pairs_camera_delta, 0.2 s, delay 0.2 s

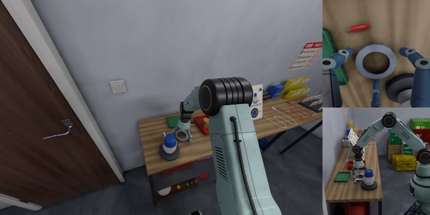R 153 199 796, 0 79 61, -38 56 -73, 116, tips 0 -66 146, 57 33 146, -57 33 147. Base. Camera 677, 0 -78 -62

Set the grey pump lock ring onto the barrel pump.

position x=-1 y=+6 z=+5 rotation rx=+0.2 ry=+0.0 rz=+0.0 grip=-6 thumb thumb_x=+0 thumb_y=+6 thumb_z=+0 index index_x=-5 index_y=-3 index_z=+0 middle middle_x=+4 middle_y=-2 middle_z=+0 | base forward=+0 left=+0 turn_left=+0.0
